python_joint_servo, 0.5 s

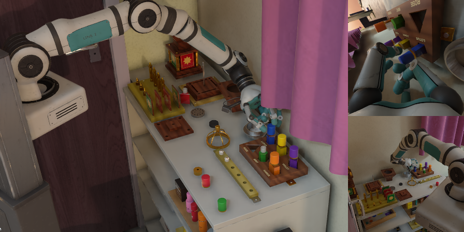R joints 21 76 59 113 -67 -157, 608 -438 83, -29 -79 -53, 95 -18 -26, 31, tips 0 -26 146, -22 7 87, -9 -14 111, -16 22 147, -39 -13 146. Torso joints 766. Base. Camera -594 -1286 1115, 57 61 -55, 69 -72 -8
arm.servo_j([0.367, 1.330, 1.034, 1.977, -1.174, -2.745])
arm.gripper.move(0.031)
arm.move_thumb(0.000, -0.026, 0.146)
arm.move_index(-0.022, 0.007, 0.087)
arm.move_middle(-0.009, -0.014, 0.111)
arm.move_ring(-0.016, 0.022, 0.147)
arm.move_little(-0.039, -0.013, 0.146)
torso.move(0.766)
base.move(0.000, 0.000, 0.000)

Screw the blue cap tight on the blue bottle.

arm.servo_j([0.422, 1.103, 1.546, 1.355, -0.819, -2.461])
arm.gripper.move(0.032)
arm.move_thumb(0.000, -0.027, 0.147)
arm.move_index(-0.020, 0.007, 0.093)
arm.move_middle(-0.012, -0.016, 0.105)
arm.move_ring(-0.016, 0.022, 0.146)
